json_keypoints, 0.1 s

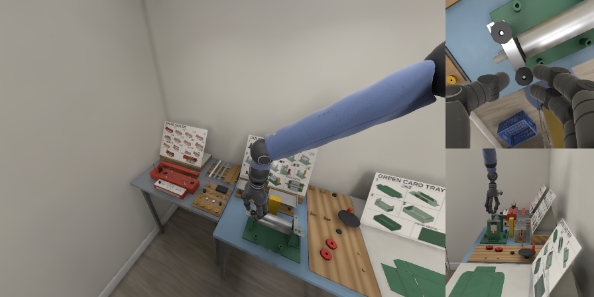R 584 88 176, 0 -1 -100, -48 -88 1, 28, tips 0 -25 176, 15 26 178, -15 25 178. Base. Camera 138 40 829, 75 34 -56, 42 -91 0
{"arm": {"points": [584.6, 88.3, 296.2, 595.7, 109.0, 176.1, 572.6, 66.4, 176.4], "thumb": [0.0, -25.4, 176.2], "index": [15.2, 26.1, 178.2], "middle": [-15.2, 25.0, 178.2]}, "base": [0.0, 0.0, 0.000]}

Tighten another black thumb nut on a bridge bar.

{"arm": {"points": [585.1, 82.8, 296.3, 585.8, 107.0, 176.3, 582.5, 59.3, 176.2], "thumb": [0.0, -26.5, 177.0], "index": [15.2, 25.3, 177.8], "middle": [-15.2, 24.9, 178.2]}, "base": [0.0, -0.1, -0.001]}
